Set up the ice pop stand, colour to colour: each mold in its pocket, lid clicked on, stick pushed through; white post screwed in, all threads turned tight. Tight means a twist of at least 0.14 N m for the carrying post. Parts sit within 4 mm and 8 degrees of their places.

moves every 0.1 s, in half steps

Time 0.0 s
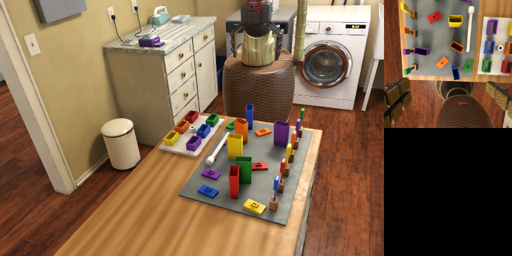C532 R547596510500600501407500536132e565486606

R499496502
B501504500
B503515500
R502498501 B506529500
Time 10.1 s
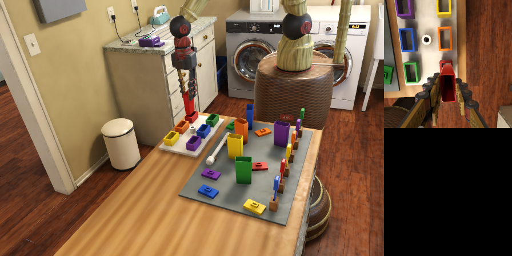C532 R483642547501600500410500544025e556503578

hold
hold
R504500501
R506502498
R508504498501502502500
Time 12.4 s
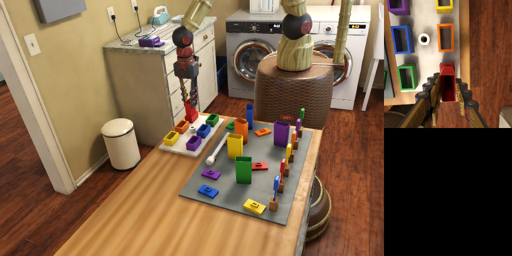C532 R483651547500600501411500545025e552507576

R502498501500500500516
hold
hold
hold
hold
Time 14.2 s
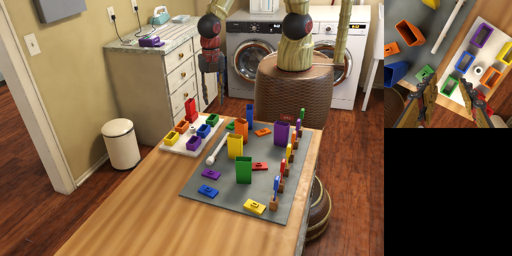C532 R511637519500600501402500483042e572498570

R588500417498440499500
R587504420498446499500
R574512433499458498500
R550524454499472498500
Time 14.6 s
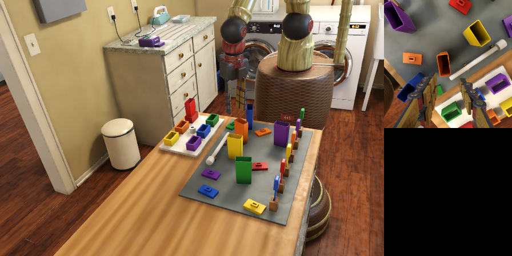C532 R528638503499600501416500446042e578499563

R526524475497486497500
R510512491
hold
hold
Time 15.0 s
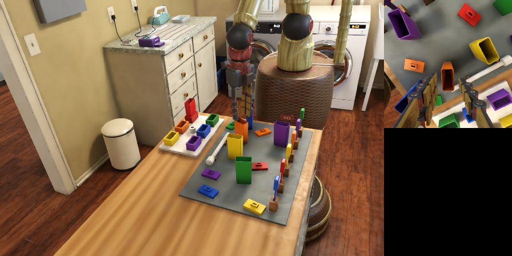C532 R532642499501600501419501441042e578500560

R501498502500500500500
R500498500
hold
hold
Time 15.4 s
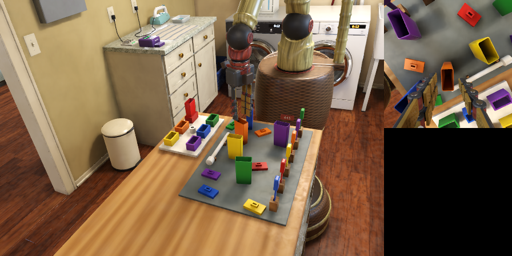C532 R532642499501600501419501441042e577500560

R501514504
R501530504
R501538502
R500534500
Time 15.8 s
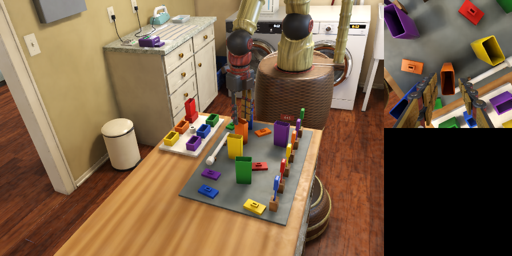C532 R532648499501600501419501441042e575503557

R502526501
R503516503
hold
hold
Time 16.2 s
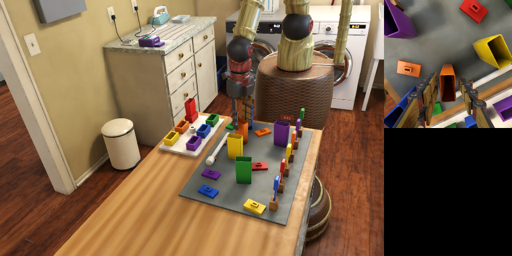C532 R532652499501600501419501441042e574505555

hold
R501498502500500500479
hold
hold
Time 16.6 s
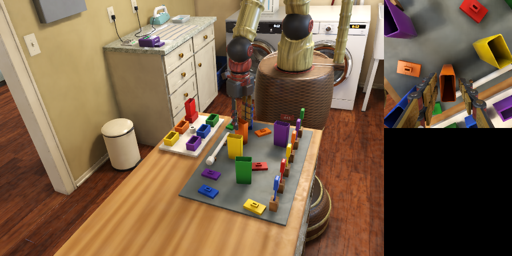C532 R532652499501600501419501441042e574505555

hold
hold
hold
hold
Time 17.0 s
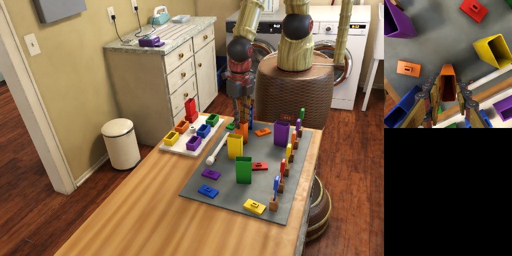C532 R532652499501600501419501441026e574505555

hold
R495478503498502501494
R486444510498508501500
R458428523500522500500
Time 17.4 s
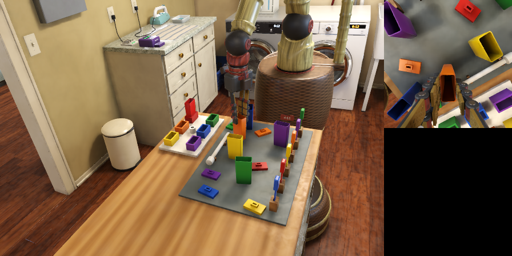C532 R530647500500600500418500443026e575502559

R422440541502540499500
R393462550502556499500
R382482555500566500500
R380492556501570502500
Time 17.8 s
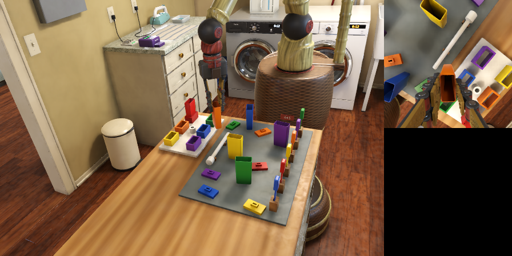C532 R506638511502600499401501485025e568501564

R381496558502572501500
R383496557502568501500
R385498557501564502500
R402508550501552504500
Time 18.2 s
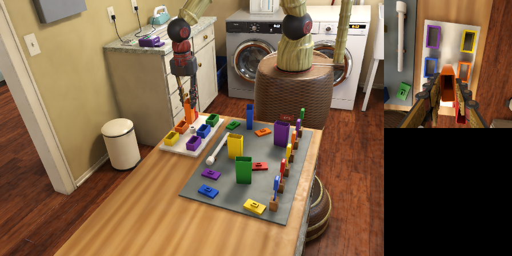C532 R484638522502600500404502529025e555506567

R431520537501534504500
R462522520501518504500
R487510505
hold
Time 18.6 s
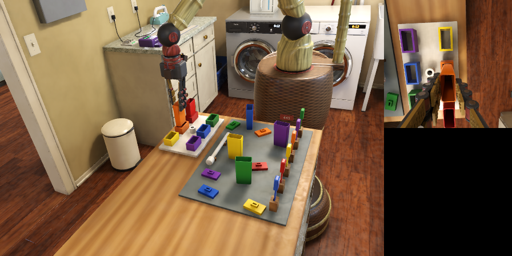C532 R473642527500600500411500545025e548510568

hold
hold
hold
hold
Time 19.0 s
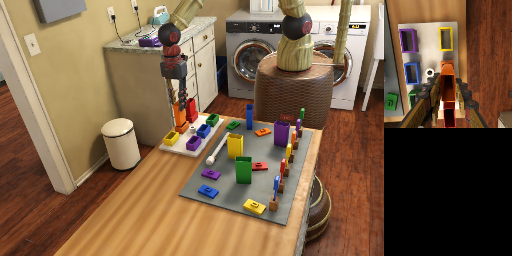C532 R473642527500600500411500545025e548510568

R505500503
R505502503
R504502501
R502504501
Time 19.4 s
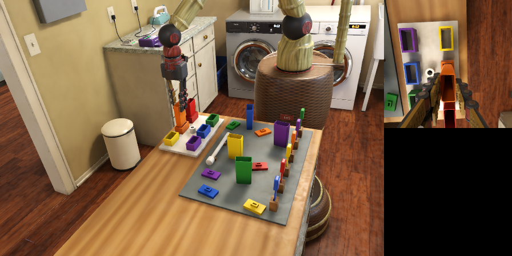C532 R473644527500600500411500545025e548511568

R502506501
R502508501
R502508501
R502508501
